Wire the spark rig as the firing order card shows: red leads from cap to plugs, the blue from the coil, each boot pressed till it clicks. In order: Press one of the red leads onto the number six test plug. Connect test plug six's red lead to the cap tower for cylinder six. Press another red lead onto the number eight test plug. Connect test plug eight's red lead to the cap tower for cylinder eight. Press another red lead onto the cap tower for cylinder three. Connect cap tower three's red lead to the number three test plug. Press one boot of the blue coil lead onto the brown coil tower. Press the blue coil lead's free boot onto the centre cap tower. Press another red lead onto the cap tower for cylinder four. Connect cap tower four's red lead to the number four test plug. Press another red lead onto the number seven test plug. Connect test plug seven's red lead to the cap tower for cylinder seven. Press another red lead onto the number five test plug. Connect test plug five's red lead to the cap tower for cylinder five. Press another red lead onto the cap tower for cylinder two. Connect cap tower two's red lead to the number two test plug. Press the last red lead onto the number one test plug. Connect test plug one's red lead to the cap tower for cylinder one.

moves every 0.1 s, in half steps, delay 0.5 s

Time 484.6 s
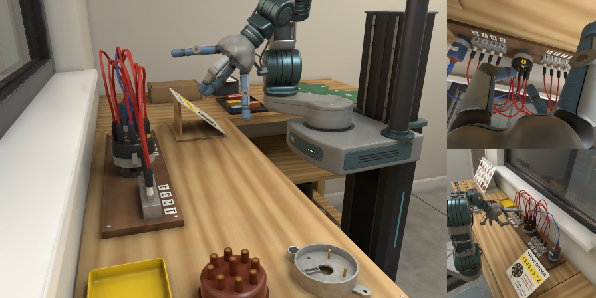C521 R487549493432571482482460410037t500472657i624500638m500528658r376500638e544483566

hold
hold
hold
hold
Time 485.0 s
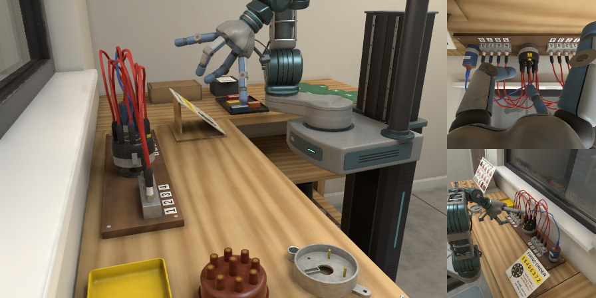C521 R487542497432571481470450419037t500472657i624500638m500528658r376500638e545484572

hold
hold
hold
hold
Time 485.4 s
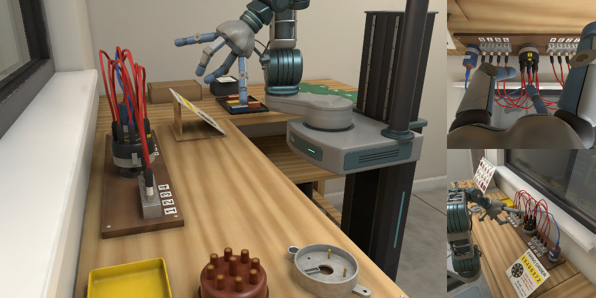C521 R487543497432571482470450419037t500472657i624500638m500528658r376500638e545484571

hold
hold
hold
hold
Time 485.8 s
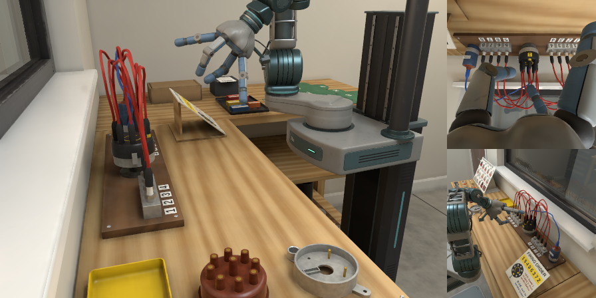C521 R487543497432571482470450418037t500472657i624500638m500528658r376500638e545484571

done
